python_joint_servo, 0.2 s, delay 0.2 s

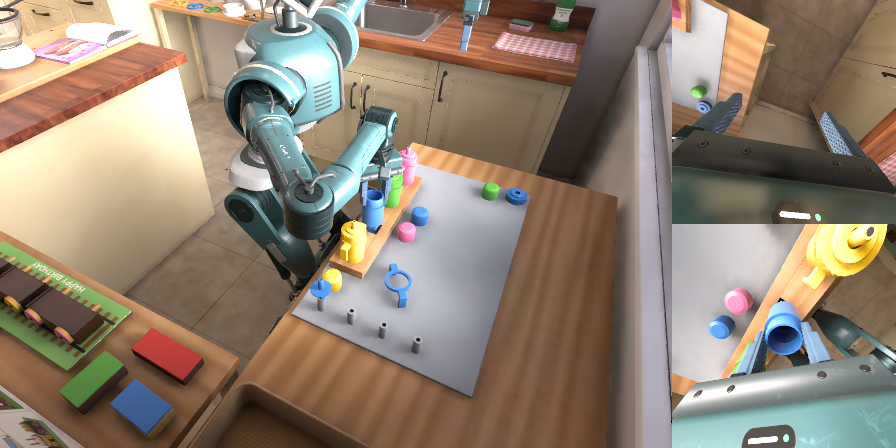R joints 78 54 -81 138 -96 95 137, 300 -173 136, 0 0 -100, -80 -60 0, 47. L joints -22 126 27 89 123 -91 15, 430 416 341, 0 0 -100, 0 100 0, 110. Torso joints 365. Base. Camera 454 -975 791, -22 70 -68, 95 31 0
right.servo_j([1.359, 0.941, -1.415, 2.408, -1.670, 1.651, 2.385])
right.gripper.move(0.047)
left.servo_j([-0.376, 2.198, 0.472, 1.552, 2.148, -1.596, 0.254])
left.gripper.move(0.110)
torso.move(0.365)
base.move(0.000, 0.000, 0.000)

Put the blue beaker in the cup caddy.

right.servo_j([1.341, 0.933, -1.429, 2.392, -1.691, 1.644, 2.381])
right.gripper.move(0.041)
